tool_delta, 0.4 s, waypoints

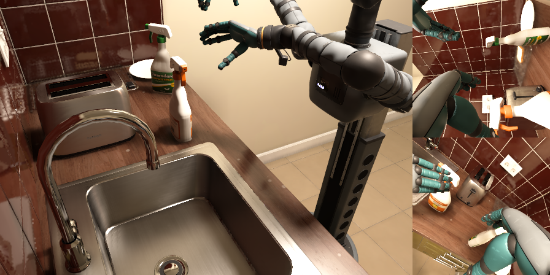R 48 298 1148, 0 100 0, -90 0 -43, 96, tips 15 -12 123, 21 106 124, 4 106 125, -13 107 122, -28 104 102. L 22 376 931, -87 44 -23, 39 31 -87, 96, tips 15 12 123, 21 -106 124, 4 -106 125, -13 -107 122, -28 -104 102. Camera 653, 0 59 81, 100 0 0

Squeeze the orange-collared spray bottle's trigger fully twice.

R501498500500500500500 L500501500i499500500m500508500r500502501
